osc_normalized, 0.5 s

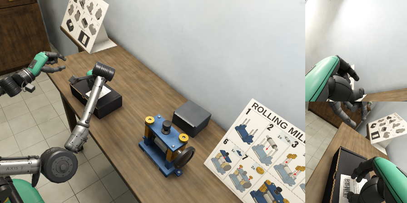R 604 -74 909, 3 10 -99, 30 95 11, 29, tips 15 25 124, 24 68 126, 6 69 125, -10 40 66, -21 39 60. L 557 77 989, 89 -1 -45, -44 -28 -86, 8, tips 15 -31 125, 15 -63 125, 7 -43 74, -10 -40 66, -21 -39 60. Base. Camera 236 -738 1559, 54 48 -69, 71 -70 7

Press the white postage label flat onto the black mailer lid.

[0.002, 0.002, -0.082, -0.112, 0.029, 0.000, 0.40, 0.000, 0.000, 0.000, 0.000, 0.000, 0.000, 0.000, 0.000, 0.000, 0.000, 0.000, 0.000, 0.000, 0.000, 0.000, 0.000, 0.000, 0.000, 0.000, 0.000, 0.000, 0.83, 0.000, 0.000, 0.000, 0.000, 0.000, 0.000, 0.000, 0.000, 0.000, 0.000, 0.000, 0.000, 0.000, 0.000, 0.000, 0.000, 0.000, 0.000]
